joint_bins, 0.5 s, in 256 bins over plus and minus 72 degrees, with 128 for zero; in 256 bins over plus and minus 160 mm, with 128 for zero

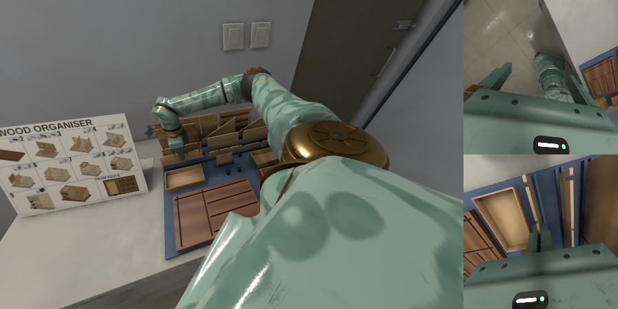R joints 94 58 -103 91 -118 87 -38, 505 -363 74, 1 0 -100, 72 -69 1, 3. L joints 143 48 -110 112 160 -114 97, 402 219 361, 0 0 -100, 0 -100 0, 110. Torso joints 324. Base. Head -62 46. Camera 110 -71 542, 33 -61 -72, -88 -48 0

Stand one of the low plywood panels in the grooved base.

132 126 128 158 121 134 160 0 128 128 128 128 128 128 128 255 128 128 128 128 128 128
